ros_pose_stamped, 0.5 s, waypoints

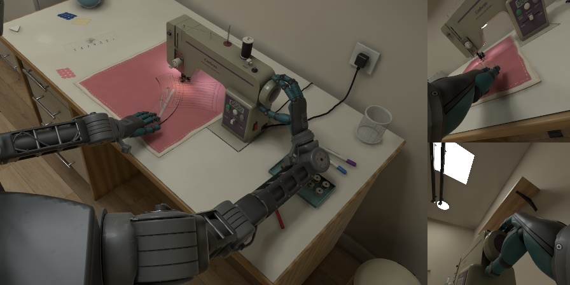R 576 -572 184, 79 61 1, 20 -28 94, 86, tips 14 -3 125, 22 97 125, 4 98 125, -13 94 122. L 599 -196 -21, 13 -11 -99, -79 58 -17, 30, tips 55 -104 75, 27 -143 96, 5 -154 102, -17 -145 97. Base. Camera -243 -246 924, 65 -14 -74, -13 -99 7
right_pose: {position: {x: 0.5759, y: -0.5724, z: 0.1842}, orientation: {x: 0.416, y: 0.567, z: 0.684, w: 0.195}}
right_gripper: {position: 0.0861}
right_thumb: {thumb_x: 0.0141, thumb_y: -0.0032, thumb_z: 0.1245}
right_index: {index_x: 0.0216, index_y: 0.0975, index_z: 0.1252}
right_middle: {middle_x: 0.0037, middle_y: 0.0983, middle_z: 0.1253}
right_ring: {ring_x: -0.0131, ring_y: 0.0943, ring_z: 0.1222}
left_pose: {position: {x: 0.5992, y: -0.1959, z: -0.0213}, orientation: {x: -0.449, y: 0.890, z: -0.079, w: 0.034}}
left_gripper: {position: 0.0299}
left_thumb: {thumb_x: 0.0551, thumb_y: -0.1036, thumb_z: 0.0747}
left_index: {index_x: 0.0270, index_y: -0.1433, index_z: 0.0964}
left_middle: {middle_x: 0.0048, middle_y: -0.1538, middle_z: 0.1017}
left_ring: {ring_x: -0.0172, ring_y: -0.1451, ring_z: 0.0973}
base: {forward: 0.0000, left: 0.0000, turn_left: 0.000}

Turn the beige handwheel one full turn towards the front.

right_pose: {position: {x: 0.5765, y: -0.5733, z: 0.1844}, orientation: {x: 0.465, y: 0.526, z: 0.699, w: 0.135}}
right_gripper: {position: 0.0889}
right_thumb: {thumb_x: 0.0149, thumb_y: -0.0052, thumb_z: 0.1245}
right_index: {index_x: 0.0206, index_y: 0.0985, index_z: 0.1252}
right_middle: {middle_x: 0.0037, middle_y: 0.0993, middle_z: 0.1253}
right_ring: {ring_x: -0.0121, ring_y: 0.0993, ring_z: 0.1212}
left_pose: {position: {x: 0.5963, y: -0.1946, z: -0.0260}, orientation: {x: -0.450, y: 0.890, z: -0.066, w: 0.026}}
left_gripper: {position: 0.0149}
left_index: {index_x: 0.0270, index_y: -0.1433, index_z: 0.0969}
left_middle: {middle_x: 0.0048, middle_y: -0.1448, middle_z: 0.1107}
